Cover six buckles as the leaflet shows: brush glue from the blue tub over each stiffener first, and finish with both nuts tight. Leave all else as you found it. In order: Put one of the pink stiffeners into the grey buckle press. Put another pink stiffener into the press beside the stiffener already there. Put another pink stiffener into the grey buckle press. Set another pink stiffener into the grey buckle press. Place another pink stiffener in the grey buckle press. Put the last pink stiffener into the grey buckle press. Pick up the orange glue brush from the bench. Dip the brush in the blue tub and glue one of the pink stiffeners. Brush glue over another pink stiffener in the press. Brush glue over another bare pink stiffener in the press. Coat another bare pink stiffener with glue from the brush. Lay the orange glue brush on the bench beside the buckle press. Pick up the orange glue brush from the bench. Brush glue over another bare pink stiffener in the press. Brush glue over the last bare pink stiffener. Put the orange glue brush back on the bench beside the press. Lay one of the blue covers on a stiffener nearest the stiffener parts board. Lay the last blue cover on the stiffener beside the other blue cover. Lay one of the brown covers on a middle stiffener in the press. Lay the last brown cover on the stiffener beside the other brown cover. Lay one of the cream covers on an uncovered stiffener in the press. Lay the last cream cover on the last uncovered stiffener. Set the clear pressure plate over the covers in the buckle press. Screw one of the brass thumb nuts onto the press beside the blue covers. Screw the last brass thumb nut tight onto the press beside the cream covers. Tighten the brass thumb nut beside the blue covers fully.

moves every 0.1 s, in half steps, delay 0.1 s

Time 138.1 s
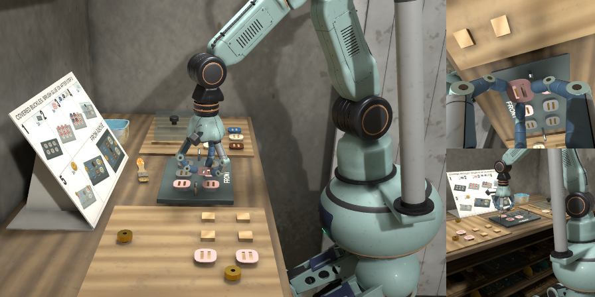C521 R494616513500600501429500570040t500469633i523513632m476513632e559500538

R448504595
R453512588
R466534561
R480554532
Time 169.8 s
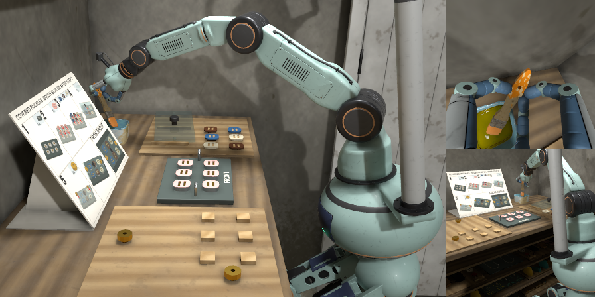C521 R402598630432563538559516579016t500477632i512508628m495509629e522538572

R545462439500466496500
R561486420500458496500
R566500414498456495500
R569506413498454495500
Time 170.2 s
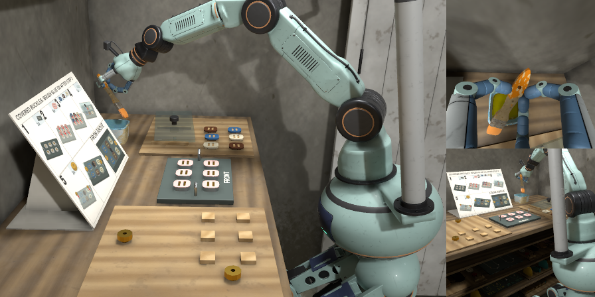C521 R412591616427566520539514591016t500477632i512508628m495509629e531524568

R569506411501454494500
R570506410501454494500
R570508410501454494500
R569508413503454495500
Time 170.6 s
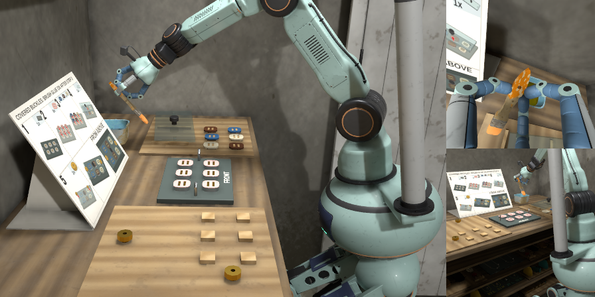C521 R428592596428569496507513599016t500477632i512508628m495509629e542512563

R569508411503454493500
R569508411503454493500
R568510409503454493500
R568510409503454493500
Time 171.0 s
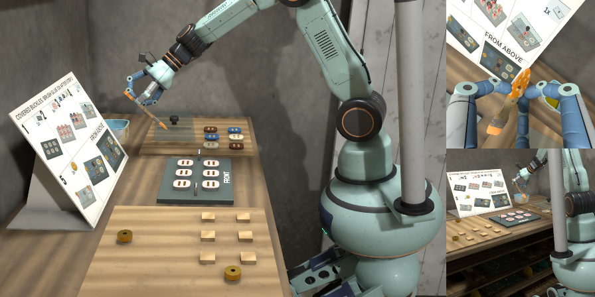C521 R443593576435572475474510596016t500477632i512508628m495509629e551506558

R570508410503454493500
R570508410504454495500
R568510409504452495500
R568510409504452495500
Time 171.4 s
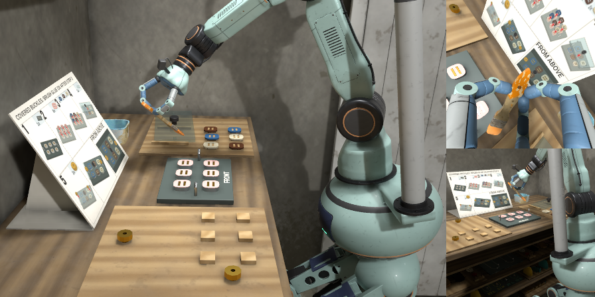C521 R458595556449575458444508582016t500477632i512508628m495509629e557502554

R568508409506454496500
R570508410506456496500
R571508408506454496500t500516491i502490498m500484493
R568508409506454496500
